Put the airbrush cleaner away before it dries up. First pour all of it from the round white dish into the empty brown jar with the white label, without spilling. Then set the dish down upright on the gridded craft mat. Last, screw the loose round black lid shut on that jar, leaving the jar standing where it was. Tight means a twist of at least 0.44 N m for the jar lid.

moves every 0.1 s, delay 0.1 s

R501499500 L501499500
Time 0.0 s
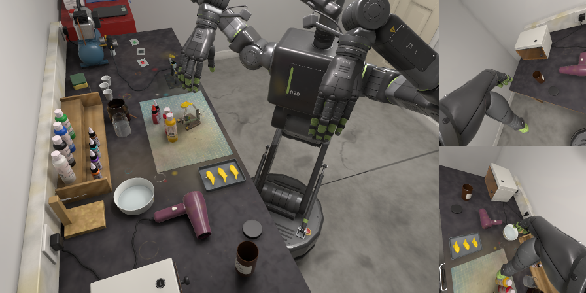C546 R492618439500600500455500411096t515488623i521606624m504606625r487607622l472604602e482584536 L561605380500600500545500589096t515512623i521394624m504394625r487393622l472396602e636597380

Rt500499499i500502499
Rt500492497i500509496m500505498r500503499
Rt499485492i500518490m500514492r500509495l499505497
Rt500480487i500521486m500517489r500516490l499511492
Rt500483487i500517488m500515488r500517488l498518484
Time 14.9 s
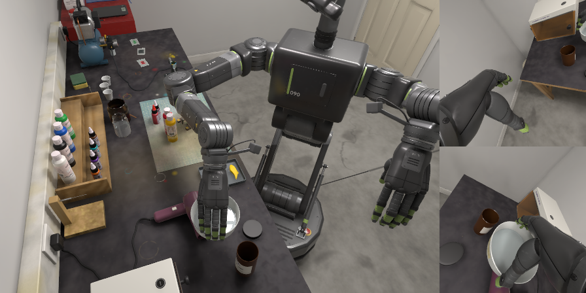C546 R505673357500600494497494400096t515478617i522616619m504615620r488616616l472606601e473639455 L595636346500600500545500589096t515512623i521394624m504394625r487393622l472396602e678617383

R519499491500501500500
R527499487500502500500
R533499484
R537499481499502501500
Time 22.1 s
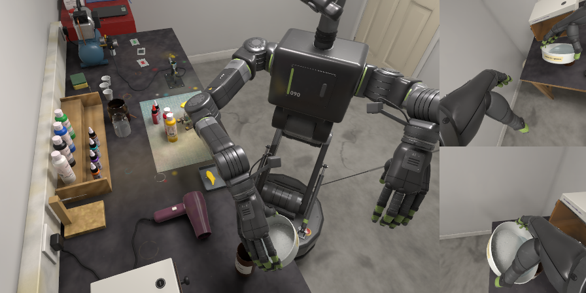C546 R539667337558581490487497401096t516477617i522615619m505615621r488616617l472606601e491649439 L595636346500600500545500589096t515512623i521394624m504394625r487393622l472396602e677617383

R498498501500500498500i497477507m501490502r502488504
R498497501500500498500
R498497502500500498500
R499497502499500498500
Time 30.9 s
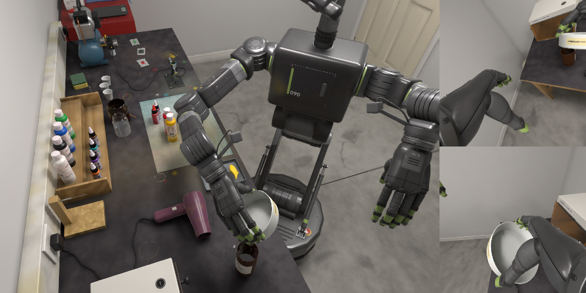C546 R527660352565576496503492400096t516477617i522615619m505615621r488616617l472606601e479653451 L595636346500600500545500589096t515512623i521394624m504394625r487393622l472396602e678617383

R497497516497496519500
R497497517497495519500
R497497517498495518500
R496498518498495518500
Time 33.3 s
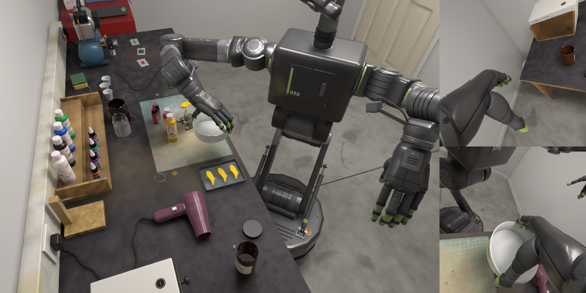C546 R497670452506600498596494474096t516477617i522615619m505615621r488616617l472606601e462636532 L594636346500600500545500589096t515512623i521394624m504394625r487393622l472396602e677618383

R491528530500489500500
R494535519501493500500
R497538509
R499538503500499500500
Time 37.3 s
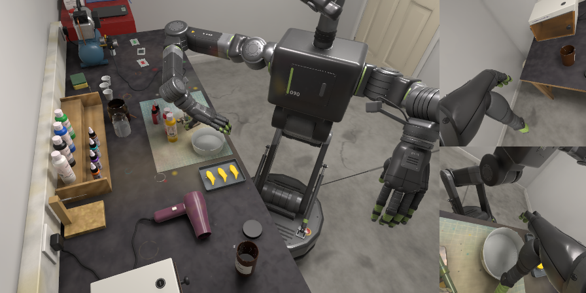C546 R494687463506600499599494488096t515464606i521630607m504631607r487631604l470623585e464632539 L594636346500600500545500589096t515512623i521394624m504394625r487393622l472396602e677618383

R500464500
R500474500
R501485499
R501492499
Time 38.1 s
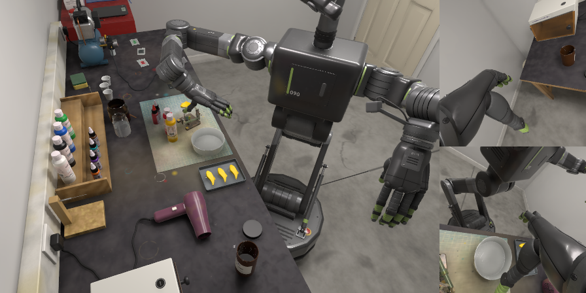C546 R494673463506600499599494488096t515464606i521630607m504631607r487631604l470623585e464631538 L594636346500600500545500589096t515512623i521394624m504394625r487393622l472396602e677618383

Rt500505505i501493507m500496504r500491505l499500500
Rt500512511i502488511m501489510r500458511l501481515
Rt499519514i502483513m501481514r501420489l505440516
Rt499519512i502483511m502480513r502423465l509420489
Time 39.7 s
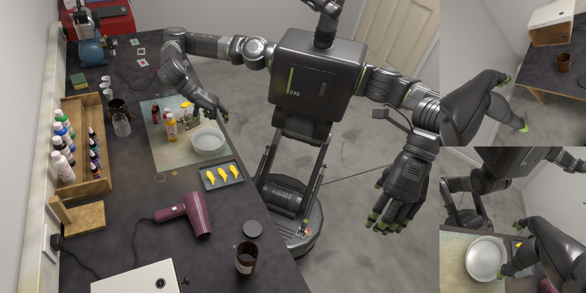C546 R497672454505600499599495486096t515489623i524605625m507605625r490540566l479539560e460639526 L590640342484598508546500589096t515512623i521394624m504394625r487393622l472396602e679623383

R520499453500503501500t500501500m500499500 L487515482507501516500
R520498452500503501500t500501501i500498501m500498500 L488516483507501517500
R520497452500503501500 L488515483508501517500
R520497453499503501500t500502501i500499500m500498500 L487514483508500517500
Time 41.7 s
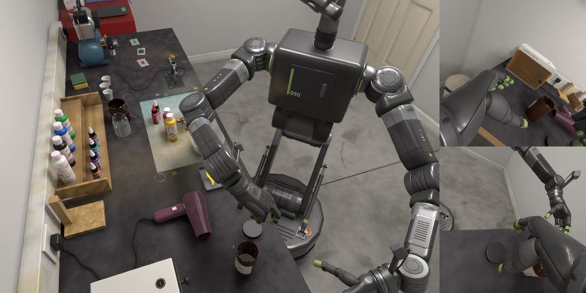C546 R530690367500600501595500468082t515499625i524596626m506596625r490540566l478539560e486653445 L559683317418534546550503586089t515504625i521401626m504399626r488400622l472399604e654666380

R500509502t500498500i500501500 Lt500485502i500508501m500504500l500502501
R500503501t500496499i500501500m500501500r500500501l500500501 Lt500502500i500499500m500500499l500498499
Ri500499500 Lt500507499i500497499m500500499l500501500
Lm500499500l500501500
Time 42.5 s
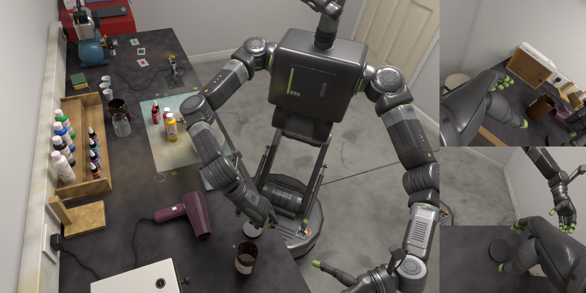C546 R530693367500600500595500468081t515499624i524595626m506595625r490540566l478539560e486655445 L559683317418534546550503586088t515505625i521402625m504401625r488401622l472401605e654666380

hold
hold
hold
R500503501 L500498501
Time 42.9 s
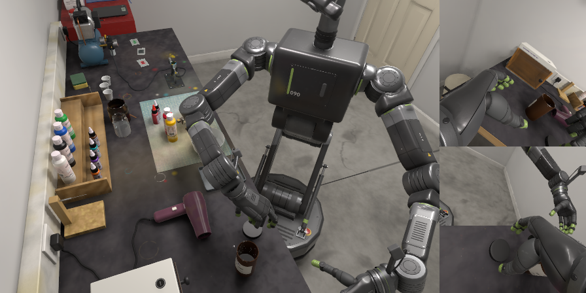C546 R530693367500600500595500468081t515499624i524595626m506595625r490540566l478539560e486655445 L559683317418534546550503586088t515505625i521402625m504401625r488401622l472401605e654666380

R500509501
R500516502t500501500
R499521502t500502500i500498500m500498500
R499522502t500505501i500499500
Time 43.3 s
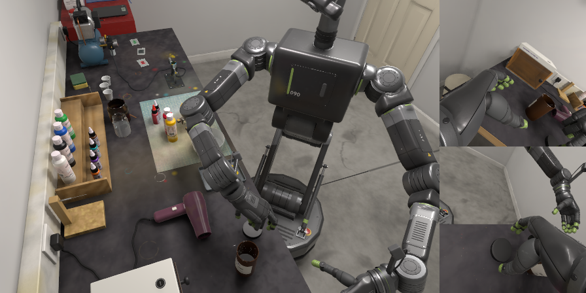C546 R530698367500600500595500468081t515499624i524595626m506595625r490540566l478539560e486658446 L559683317418534546550503586088t515505625i521402625m504401625r488401622l472401605e654666380

R499519501t500502500m500498500
R500515502t500504500
R500510502t500507500i500497500m500497500r500500498l501500499
R500504501t500501500i500500499m500499500r500499500l501500500
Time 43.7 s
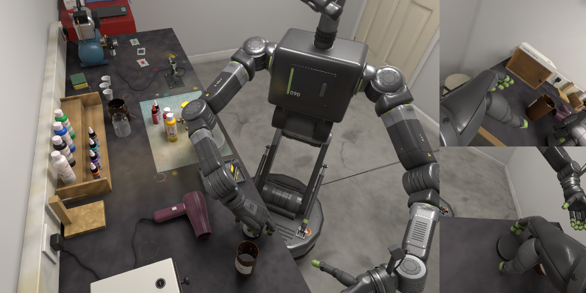C546 R530706367500600500595500468075t515503624i524594626m506593625r490540566l478539560e488662447 L559683317418534546550503586088t515505625i521402625m504401625r488401622l472401605e654666380

R499501501t500497500i500499500
Rr500500501l500500501
Rt500503500i500496500m500497500
Rt500510500i500490500m500491500
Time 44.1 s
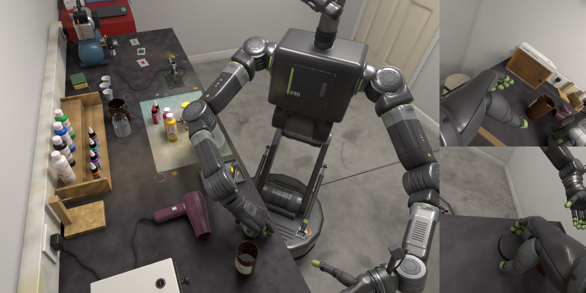C546 R530707367500600500595500468075t515502624i524592625m506592625r490540566l479539560e488662447 L559683317418534546550503586088t515505625i521402625m504401625r488401622l472401605e654666380

Rt500512500i500488500m500488500
Rt500511500i500488500m500488500
Rt500499500i500497500m500499500
Rt500513499i499496500m500496499r500500499l500500499
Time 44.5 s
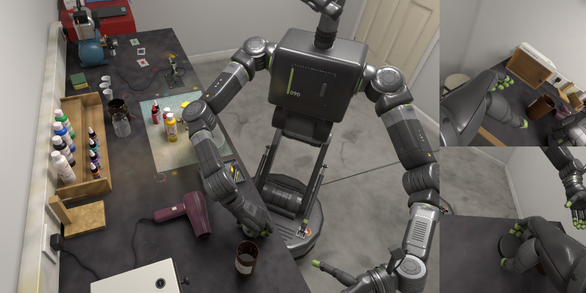C546 R530707367500600500595500468058t515510625i524582626m506583626r490540566l479539560e488662447 L559683317418534546550503586088t515505625i521402625m504401625r488401622l472401605e654666380

Rt502528495i499490499m500490497r500500497l500500497
Rt503538491i499485498m500484496l501500497
Ri499484498r500500497
Rt503537491i498480497m499480495r500500497l501501497
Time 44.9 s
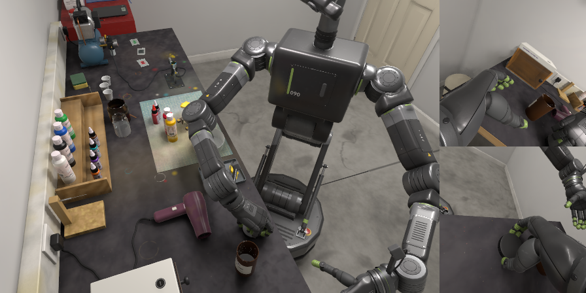C546 R530707367500600500595500468055t515513624i524582626m506583625r490540563l479539557e488662447 L559683317418534546550503586088t515505625i521402625m504401625r488401622l472401605e654666380

hold
Rr500500497
Rr500500497l500500498
R500498501 L499499502
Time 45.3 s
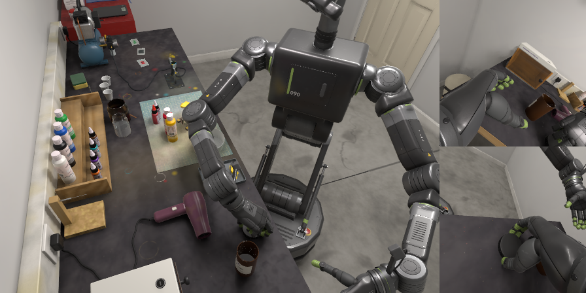C546 R530707367500600500595500468055t515513625i524582626m505583625r490540560l479540555e488662447 L559683317418534546550503586088t515505625i521402625m504401625r488401622l472401605e654666380

R500494501r500501497l500500498 L496500504
R500487501 L491501506
R500477502 L484504510e496501499
R499466502r499501499l500501499 L476506514
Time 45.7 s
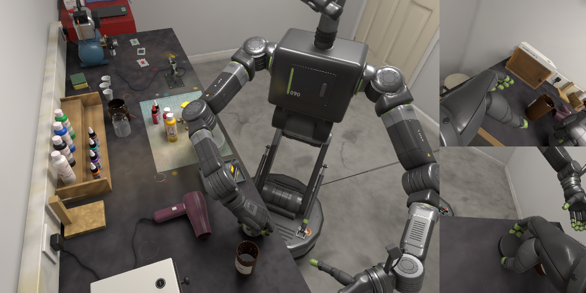C546 R530704367500600500595500468055t515513625i524582626m505583625r490541557l479540552e487660446 L556684318418534546550503586088t515505625i521402625m504401625r488401622l472401605e653667380

R499456501e496477495 L469509519
R500449501e497472493 L464510522
R500448501r500502499l500501499e499473492 L467510520
R499449499500501500500e501474492 L472509517
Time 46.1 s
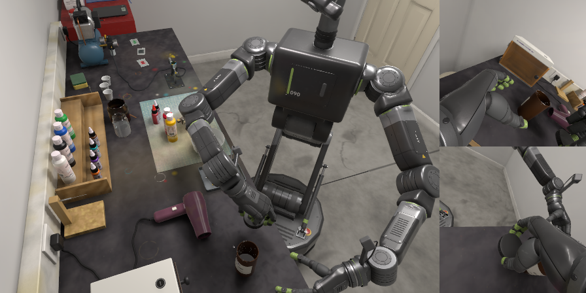C546 R530685367500600500595500468055t515513625i524582626m505583625r490541557l478541552e485650444 L543688326418534546550503586088t515505625i521402625m504401625r488401622l472401605e648670381

R497457489500506500500 L481505511
R493467477500512500500 L488502508
R491482469500516500500 L495501504
R490492466500517500500
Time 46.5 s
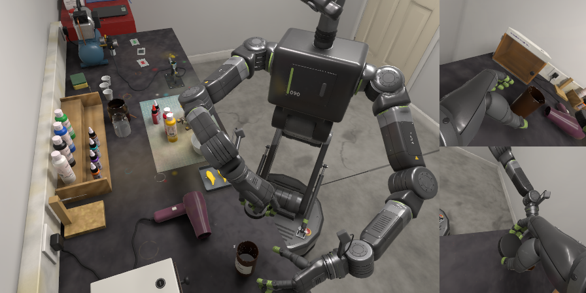C546 R528669360500600500590500457055t515513625i524582626m505583625r490543556l478542551e489640439 L536691330418534546550503586088t515505625i521402625m504401625r488401622l472401605e645671381

R489498466500518501500
R489499466500518501500
R490499466499518500500
R491500469499516500500
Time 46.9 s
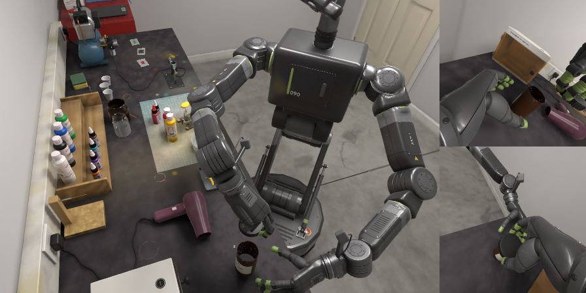C546 R523668345500600501576500435055t515513625i524582626m505583625r490543556l478542551e498635433 L536691330418534546550503586088t515505625i521402625m504401625r488401622l472401605e645671381

R492500477499512501500
R495500486499508501500
R497499494
hold
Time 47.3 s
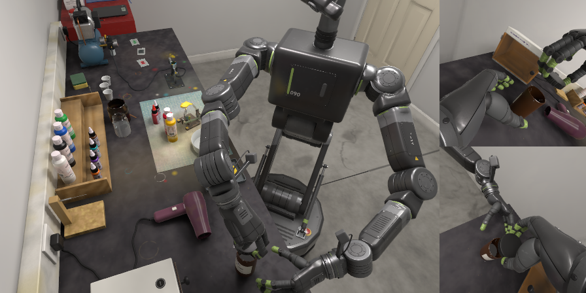C546 R520668336500600501565500424055t515513625i524582626m505583625r490543556l478542551e507632428 L536691330418534546550503586088t515505625i521402625m504401625r488401622l472401605e645671381

hold
hold
hold
hold
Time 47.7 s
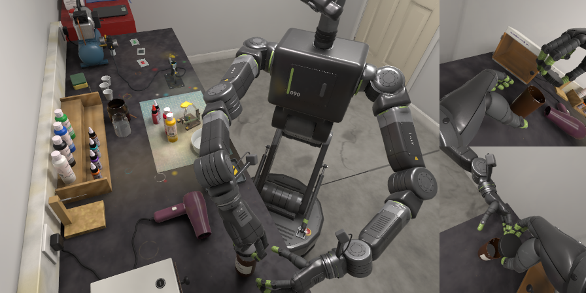C546 R520668336500600500565500424055t515513625i524582626m505583625r490543556l478542551e507632428 L536691330418534546550503586088t515505625i521402625m504401625r488401622l472401605e645671381

hold
R500499503
hold
Rt502537491m501481496
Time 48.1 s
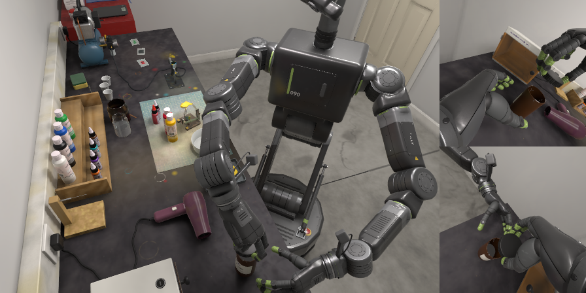C546 R520669336500600500565500424055t515513625i524582626m505583625r490543556l478542551e506632429 L536691330418534546550503586088t515505625i521402625m504401625r488401622l472401605e645671381

hold
hold
L496501504
L491504506t500499500m500501500r500501500l500500501
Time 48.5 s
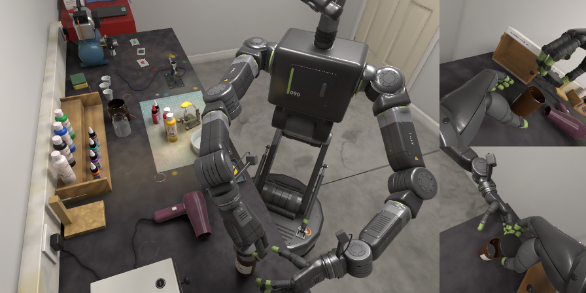C546 R520669336500600500565500424055t514513625i524582626m507583625r490543556l478542551e506632429 L536691330418534546550503586088t515505625i521402625m504401625r488401622l472401605e645671381

L485509510t500497500i500502500
L480512512t500499500m500502500r500502500l500503502
L478511513i500501500m500501500r500503500l500501501
L478508513t500490501i500505501m500504500r500506500l500505502
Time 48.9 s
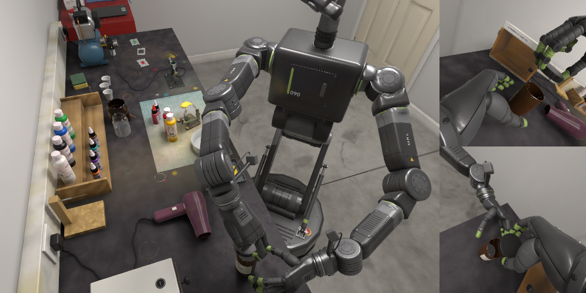C546 R520669336500600500565500424055t514513625i524582626m507583625r490543556l478542551e506632429 L530695333418534546550503586085t515503625i521404626m504402625r488402622l472402606e642673382

L480505512t500499500i500502500m500502500r500502500l500501500
L482503512t500498499i500504500m500505500r500505500l500504502
L482500512t500501499m500505500r500504500
Rt504537490m499480495 L483499511t500498499i500503500m500505500r500505500l500502501
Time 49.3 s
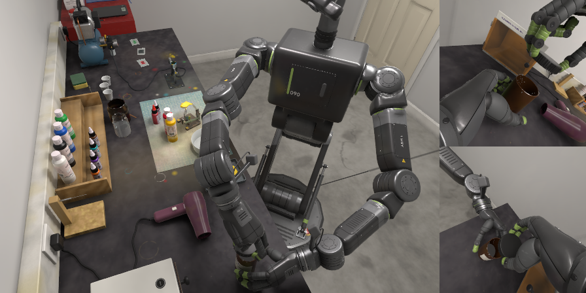C546 R520669336500600500565500424055t514513625i524582626m507583625r490543556l478542551e506632429 L521698339418534546550503586078t515500625i521408626m504406625r488408622l472408608e635675383

L485498509t500496500i500503500m500505500
L489499507t500495500i500504500m500503500e493497498
L494499504t500492501m500502500
Lt500498500i500500499
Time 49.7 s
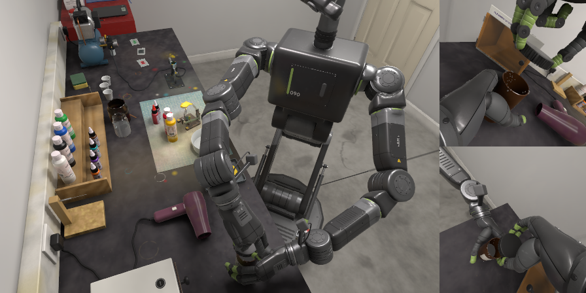C546 R520669336500600500565500424055t515513624i524582626m506583625r490543556l478542551e506632429 L515698342418534546550503586068t515495624i521412626m504412625r488411622l472410609e632675383

Lt500495500i500502500m500502500
Lt500488499i500506500m500505499r500506500l500505500
Lt500498500i500505500m500505500r500505500l500504500
Lt500496500i500509500m500509500r500510500l500508500
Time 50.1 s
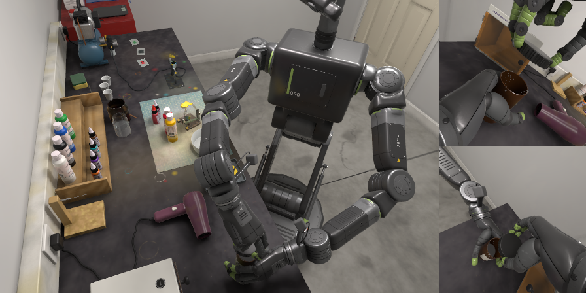C546 R520669336500600500565500424055t515513624i524582626m506583625r490543556l478542551e506632429 L515698342418534546550503586056t515486624i521416626m504415625r488414622l473413610e632675383

Lt500494500i500512500m500512501r500512500l500511500
Lt500490500i500512500m500512500r500512500l500512500
L500498502t500490500i500498500m500512500r500512500l500511500
Lt500499500i500501500m500501500r500506500l500499500
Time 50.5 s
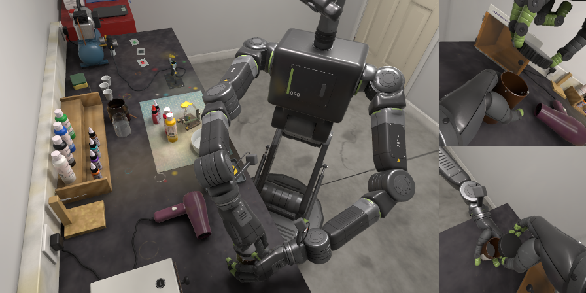C546 R520669336500600500565500424055t515513624i524582626m506583625r490543556l478542551e506632429 L515698342418534546550503586037t515480625i521428625m504428625r488427622l472424609e632675383

Lt500488497i500508498m500501499l501501500
Rt505537490 Lt501476493i500520496m500503498
Lt502469489i500519495m500507497
Lt502474491i500512497l500504500
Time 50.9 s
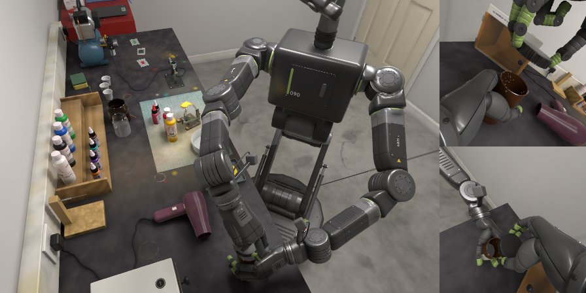C546 R520669336500600500565500424055t516513624i524582626m506583625r490543556l478542551e506632429 L515698342418534546550503586025t516474623i521435624m504432624r488432622l473423609e632675383

Lt502473491i499510498m500506499r500504500
Lt502475492l500505500
Ll501506500
Rt502537490 Li500511498r500505498
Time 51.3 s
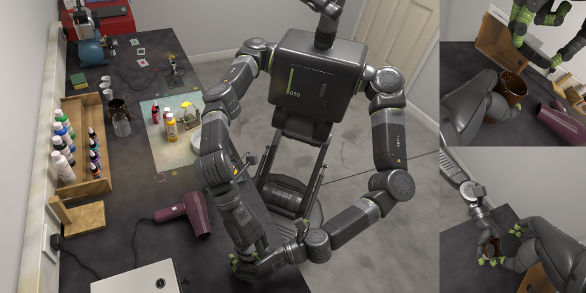C546 R520669336500600500565500424055t517513624i524582626m506583625r490543556l478542551e506632429 L515698342418534546550503586019t516472622i520436623m504439623r488434622l472424609e632675383

R500500502
R500503504498499499500
R501506506497496497500
R501511508495493494500
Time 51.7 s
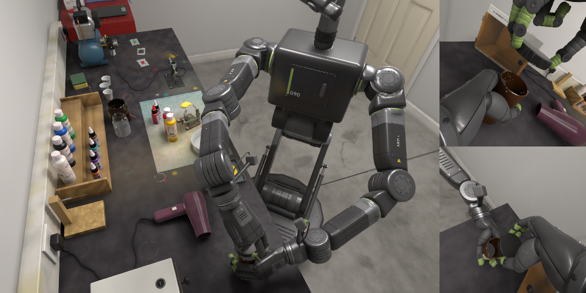C546 R520670337501600499566498425055t517513624i524582626m506583625r490543556l478542551e503635430 L515698342418534546550503586020t515473622i521436624m504440623r487436621l473425609e632675383

R502514509493492493500t501537490
R501516509493492493500e483521511
R501514508494493494500
R500511505497496496500
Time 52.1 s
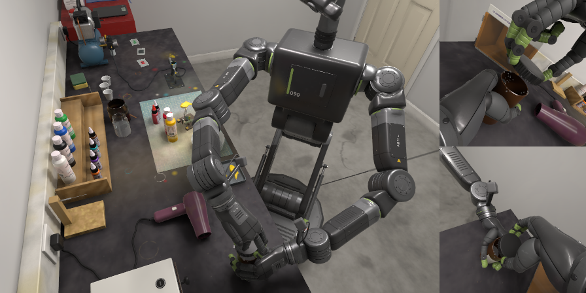C546 R521676339511599490573485434055t516513624i524582626m506583625r490543556l478542551e496643434 L515698342418534546550503586020t516473622i521436624m504440623r487436621l473425609e632675383

R501508503
R501507502 L501499501
R501507501
R501504500
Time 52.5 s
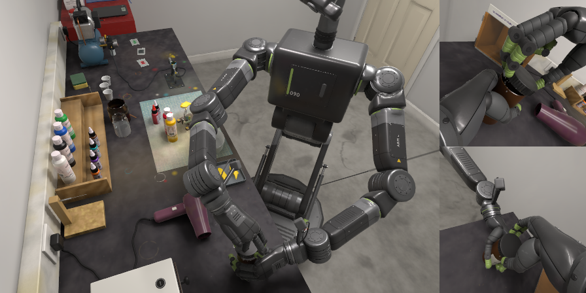C546 R522680340513598489575483436055t516513624i524582626m506583625r490543556l478542551e496646435 L515698342418534546550503586020t516473622i521436624m504440623r487436621l473425609e632675383

R503501499
R505499498
R505498498500500501500
R504499498502500503500
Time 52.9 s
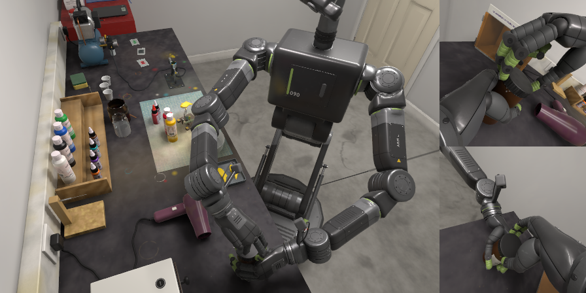C546 R523681339513598489574483436055t516512624i524582626m506583625r490543556l478542551e498646434 L515698342418534546550503586020t516473622i521436624m504440623r487436621l473425609e632675383

R504500499504500505500
R504501499505500506500
R503501500505500507500
R502501501505500506500
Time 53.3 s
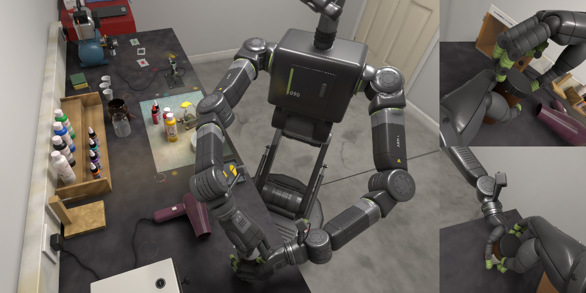C546 R524682338506600495575492435055t516512624i524581626m506582625r490543556l478542551e504641430 L516698342418534546550503587020t516473622i521436624m504440623r487436621l473425609e632675383

R500501502504500505500
R499501503
R499501503
R498500503500500501500
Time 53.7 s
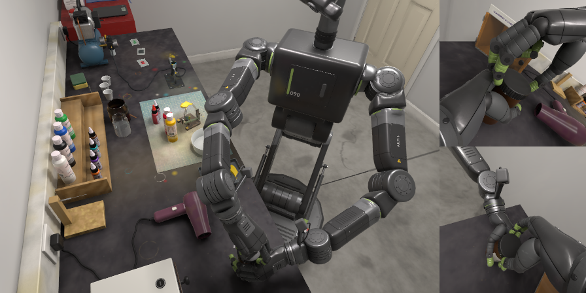C546 R524683338501600500576499435055t516512624i524581626m506582625r490543556l478542551e507640429 L515698342418534546550503586020t516473622i521436624m504440623r488436621l473425609e632675383

hold
hold
hold
R499500502500509500500e487503506
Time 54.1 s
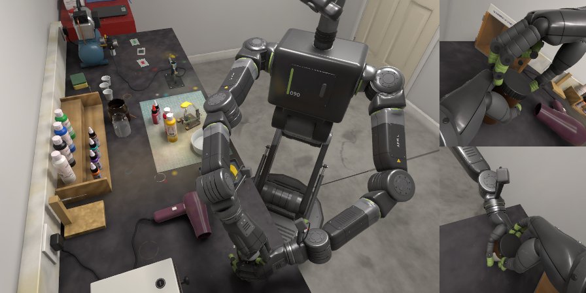C546 R523683338500600500576500435055t516512624i524581626m506582625r490543556l478542551e507640429 L515698342418534546550503586020t516473622i521436624m504440623r488436621l473425609e632675383

R499501502500520501500
R499501502500531501500
R499501502500538500500 Li499510498
R499501502500542500500 Lt501474493
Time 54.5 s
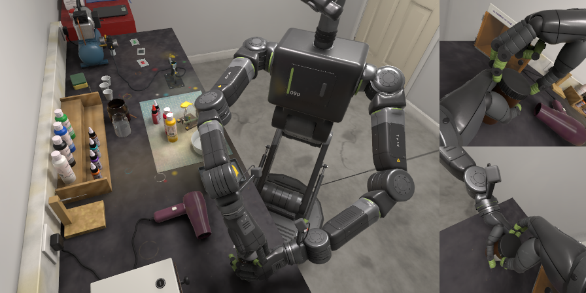C546 R523683338500600500551500414055t516512624i524581626m506582625r490543556l478542551e495642435 L515698342418534547551503586020t516473622i521436624m504440623r488436621l473425609e632675383

R499501502501543500500
R499501502501544500500
R500501502500546500500
R500501502500547501500
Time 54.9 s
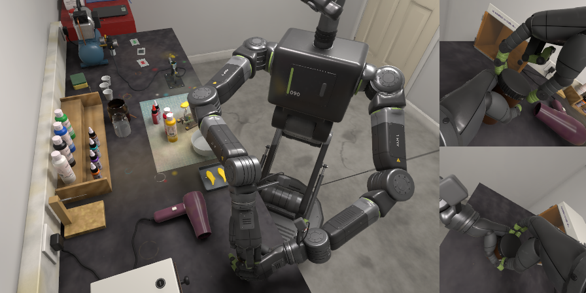C546 R523683338501600500491500400055t515512624i524581626m506582625r490543556l478542551e494639435 L515698342418534547551503586021t515474623i520436624m504440623r487436621l473425609e632675383

R500501501501548501500
R500501501501548501500e539494481
R499500502501548501500
R499500502501544501500
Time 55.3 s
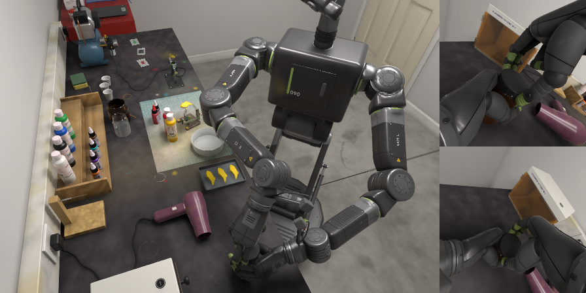C546 R523683338500600500430500428055t515512624i524581626m506582625r490543556l478542551e509637428 L515698342418534546550504586021t515474623i520436624m504440623r487436621l473425609e632675383

R500500502500538500500
R500500503500532501500t502530494i498485498m500485497
R500500503500520501500t501512499i499494499m500494499
R500500503500509501500t501500500i500501500m499500500
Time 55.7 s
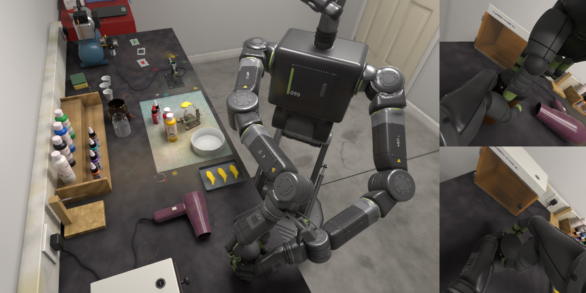C546 R523683338501600500405500468055t514512624i524581626m507582625r490543556l478542551e524636423 L515698342418534546550504586021t515474623i520437624m504440623r487436621l473425609e632675383

Rt501499500i500501500m499501500
Rt502498500i500502500m500501500
Rt501498500i499502500m500502500
Rt501494500i499505500m500505500r500499501l500500501
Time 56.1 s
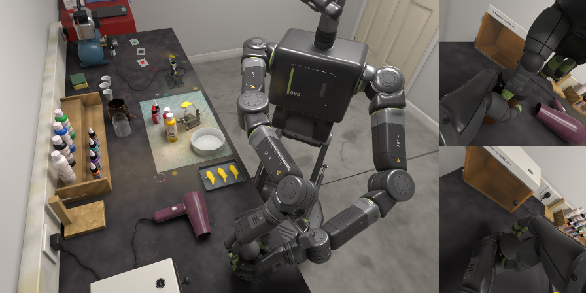C546 R523683338500600500403500475059t515510624i525584625m506584626r490543556l478542551e529635423 L515698342418534546550504586021t515474623i520437624m504440623r487436621l473425609e632675383

Rt501490500i499508500m500508500r500498504l500498504
Ri500505500m500505500r500499503l500499503
R501500502t500491500i500501500m500501500r500499506l501498505 Lt501473491i500508498l500504500
R502500502500498500500i500499500l500500503
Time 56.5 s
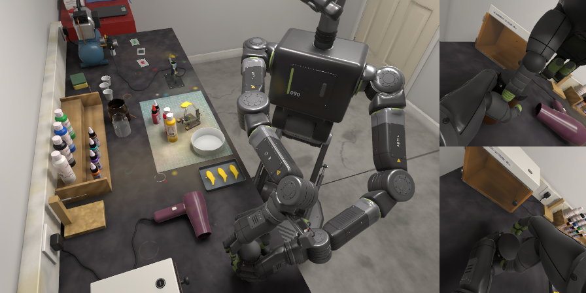C546 R523683338500600500403500476071t515505624i524590626m506591626r490542559l478541554e529635423 L516698342418533546550504587021t515474623i520437624m504440623r487436621l473425609e632675383

R502500501500488500500r500500504l500500503
R501500501500476500500r500500502l500500502e459502507
R499499503500470500500t501500500r500500502
R499499503500464499500t500504500
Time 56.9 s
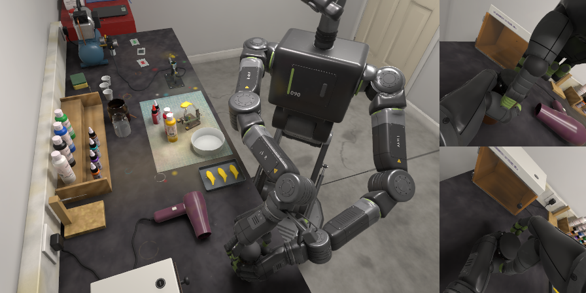C546 R523684338499600500411499455076t515499624i524590626m506590626r490541564l478540558e515636425 L515698342418534546550503586020t515473622i520436623m504440623r487436621l472425609e632675383

R500499502500456499500t500505500r500500502l501500501
R500499501500451499500r500499501e457503518 Lt501475493r501504499l500505500
R500498501500450499500r500499501
R500497501500451499500l500499501
